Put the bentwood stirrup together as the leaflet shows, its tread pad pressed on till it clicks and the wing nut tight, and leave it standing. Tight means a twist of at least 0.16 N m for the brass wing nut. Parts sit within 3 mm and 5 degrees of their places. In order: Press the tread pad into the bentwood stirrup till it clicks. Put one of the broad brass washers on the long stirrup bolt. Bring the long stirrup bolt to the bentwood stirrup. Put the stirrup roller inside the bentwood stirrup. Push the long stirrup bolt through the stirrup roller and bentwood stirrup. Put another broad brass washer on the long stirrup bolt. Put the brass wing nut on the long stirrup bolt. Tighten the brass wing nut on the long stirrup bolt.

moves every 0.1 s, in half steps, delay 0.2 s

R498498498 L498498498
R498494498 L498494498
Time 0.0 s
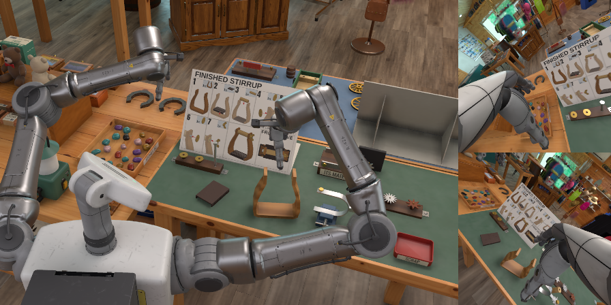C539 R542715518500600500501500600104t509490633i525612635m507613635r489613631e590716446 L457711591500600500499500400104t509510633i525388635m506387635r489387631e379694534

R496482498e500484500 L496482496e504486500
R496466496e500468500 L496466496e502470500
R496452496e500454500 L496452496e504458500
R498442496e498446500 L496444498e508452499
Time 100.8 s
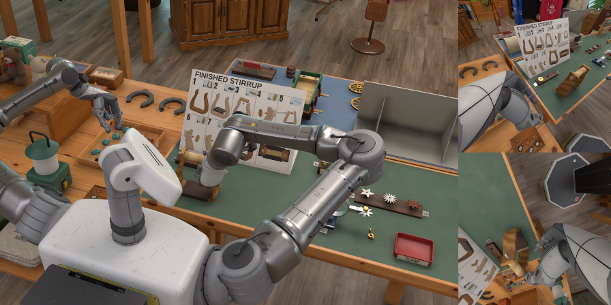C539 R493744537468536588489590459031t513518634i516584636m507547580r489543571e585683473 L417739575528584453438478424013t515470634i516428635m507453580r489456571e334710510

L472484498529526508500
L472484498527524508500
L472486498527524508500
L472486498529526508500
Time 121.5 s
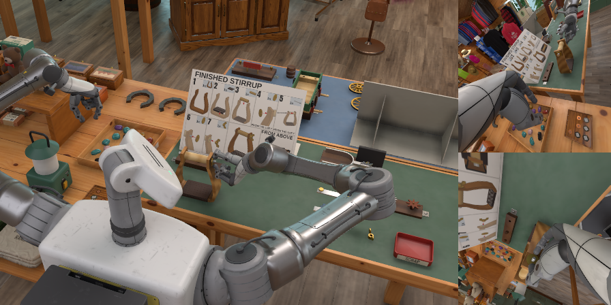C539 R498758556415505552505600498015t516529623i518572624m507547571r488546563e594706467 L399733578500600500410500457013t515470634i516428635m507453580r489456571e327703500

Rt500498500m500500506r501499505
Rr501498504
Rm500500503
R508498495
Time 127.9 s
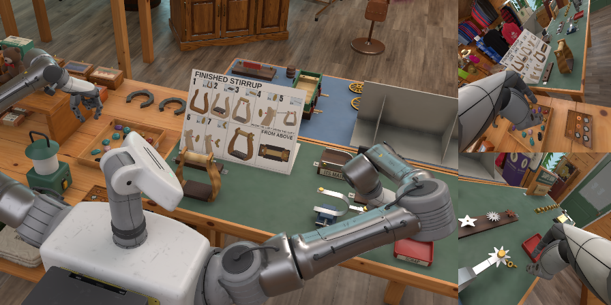C539 R622774508499600500600501507006t516534635i517566635m507547580r490544572e607681430 L399733578500600500410500457013t515470634i516428635m507453580r489456571e327704500

hold
hold
hold
hold
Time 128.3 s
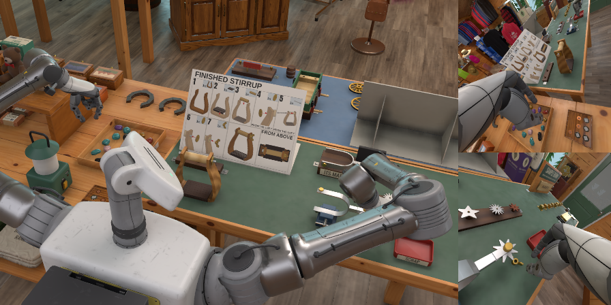C539 R622779508500600500600500507006t516534635i517566635m507547580r490544572e607683432 L399733578500600500410500457013t515470634i516428635m507453580r489456571e327704500

hold
hold
R500520504500504498500
R501540510500508498500
R501546510
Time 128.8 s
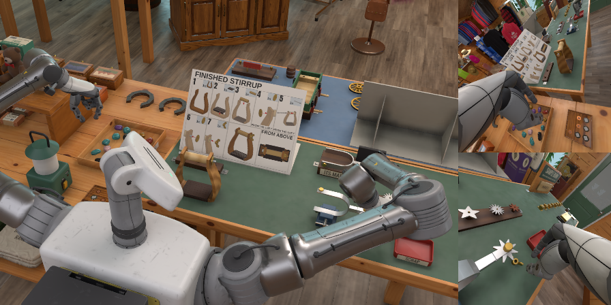C539 R622780508500600500600500506006t516534635i517566635m507547580r490544572e607683433 L399733578500600500410500457013t515470634i516428635m507453580r489456571e327704500

R501536506
R500528500500502500500
R500522496
R500514496
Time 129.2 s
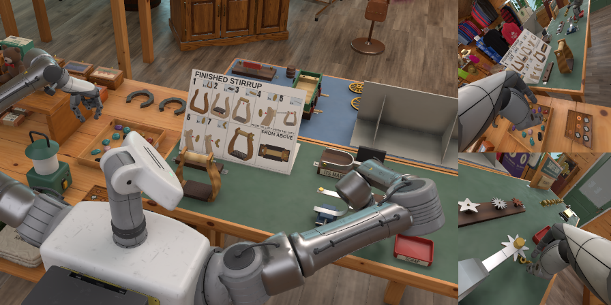C539 R622789510500600500600500503006t516534635i517566635m507547580r490544572e606688439 L399733578500600500410500457013t515470634i516428635m507453580r489456571e327704500

hold
hold
Rt500503500i500499500
Rt501506500i500495500
hold
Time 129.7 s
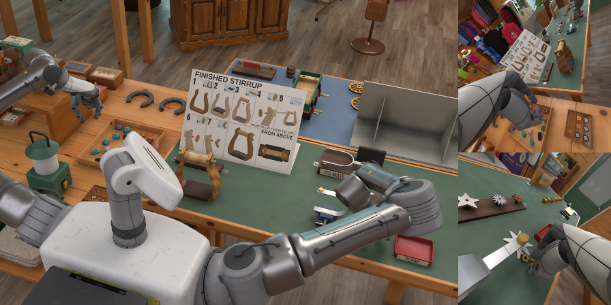C539 R622791510500600500600500502006t516534635i517566635m507547580r490544572e606689440 L399733578500600500410500457013t515470634i516428635m507453580r489456571e327704500

Rt501505500i501495500
Rt501505500i501495500
Rt501505500i501495500
Ri500495500
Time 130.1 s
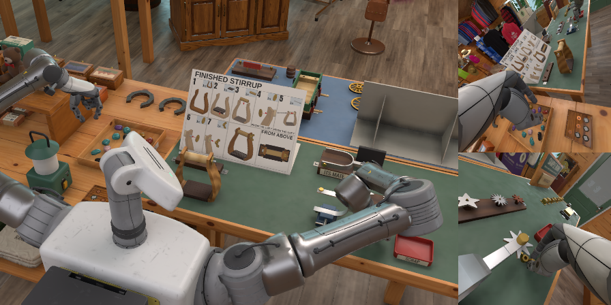C539 R622791510500600500600500502000t517541635i517561636m507547580r490544572e606689440 L399733578500600500410500457013t515470634i516428635m507453580r489456571e327704500

Rt502517493i503483493m500500498r500500498
Rt504533482i507467481m500500496r500500497
Rt507545471i510457469r500500497
Rt506544473m500500497r500500497
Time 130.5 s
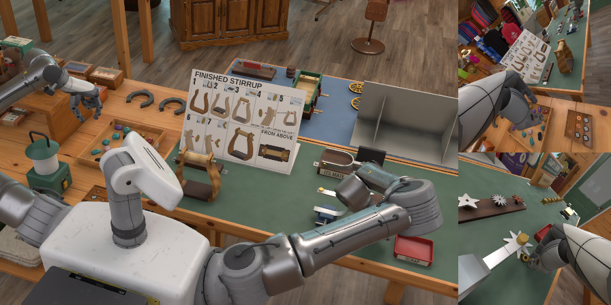C539 R622791510500600500600500502000t517543635i518558636m507547579r490544571e606689440 L399733578500600500410500457013t515470634i516428635m507453580r489456571e327704500

R500494496t506543473i510457470m500500497r500500497
R501480492t505541474m500500497r500500497
R501464488t505541475i510455469m500500497r500500497
R506450476t505540476m500500497r500500497
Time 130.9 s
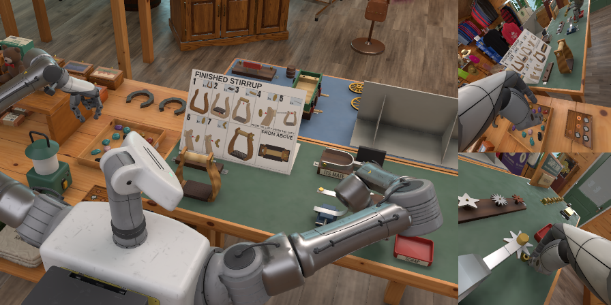C539 R622790510500600500600500502000t518546633i518559636m507547575r490544567e607688439 L399733578500600500410500457013t515470634i516428635m507453580r489456571e327704500

R507440468t505540476m500500497r500501497e504468458
R506420472t505540475m500500497r500501497e502460454
R500404482t505539476i510454468m500500497e498458458
R495392492500500502500t505539476m500501497r499501498
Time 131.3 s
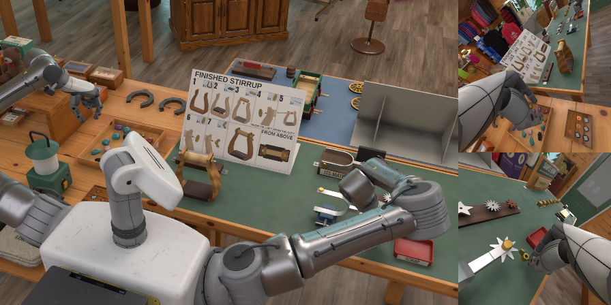C539 R623780505500600500600500503000t518547633i518560636m507548571r490544563e607682430 L399733578500600500410500457013t515470634i516428635m507453580r489456571e327704500

R486388497500500504500t505539476
R467392507503500512500t505539476r499502499
R448406518504502522500t504539476
R432434526507502533500t504539476r500501500
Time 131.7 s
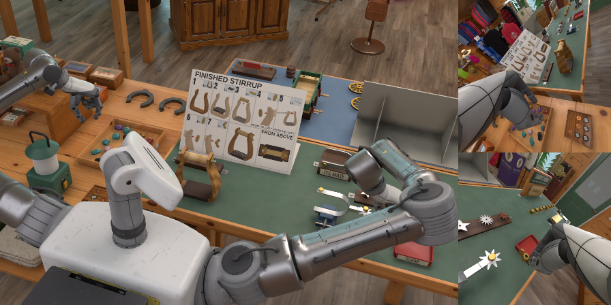C539 R621758504498600501600501502000t518547633i518560636m507549568r489546560e606674421 L399733578500600500410500457013t515470634i516428635m507453580r489456571e327704500

R421458534509502539500t504539476
R417476535511502541500t504539476
R415482535511502541500t504539476e496500522
R415486535511502541500t504539476
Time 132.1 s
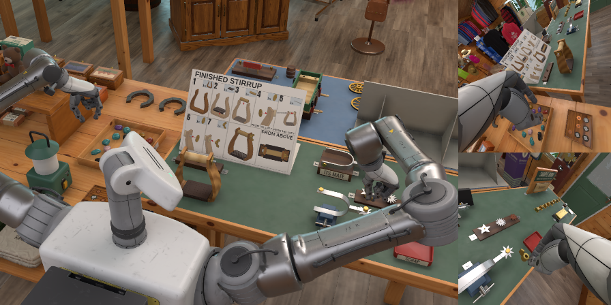C539 R606745510476597507597524502000t518547633i518560636m507549568r489547560e606673422 L399733578500600500410500457013t515470634i516428635m507453580r489456571e327704500

R415484535511504541500t504539476
R413490535510504543500t504539476
R415494535510502543500t504539476 L504498496500498500500
R415502533510502543500t504539476 L529500492498490498500t500497500i500503500
